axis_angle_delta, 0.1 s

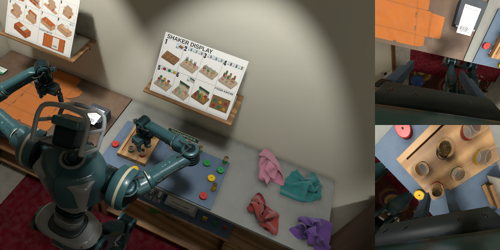R 406 -112 113, 0 0 -100, 93 -36 0, 36. L 332 361 302, 0 0 -100, 0 -100 0, 110. Base. Camera -507 -572 1566, 62 16 -77, 39 -91 12

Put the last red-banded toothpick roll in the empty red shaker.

right position: 0.0 -0.1 0.7; rotation: 0.88 -0.47 0.00 0.5
base: 0.0 0.0 0.0
